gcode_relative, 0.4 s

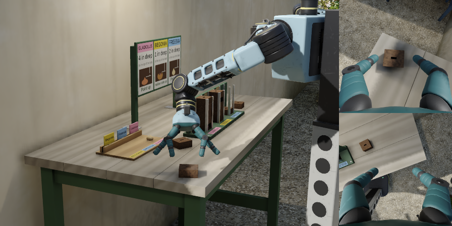R 362 -345 241, 28 2 -96, 3 -100 -1, 69, tips 19 -43 131, 19 43 131, -19 92 115, -19 -92 115. L 51 625 57, -42 38 -82, 68 73 -1, 70, tips 18 43 131, 19 -43 131, -19 -92 115, -19 92 115. Base. Camera -868 1554 498, 71 -66 -24, -68 -73 0

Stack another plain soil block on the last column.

T1 G91 G1 X-4.7 Y-11.6 Z-0.3 A-0.2 B0.8 C-0.4 S69.2
T2 G91 G1 X-0.5 Y0.1 Z-12.6 A0.0 B0.0 C0.0 S69.9
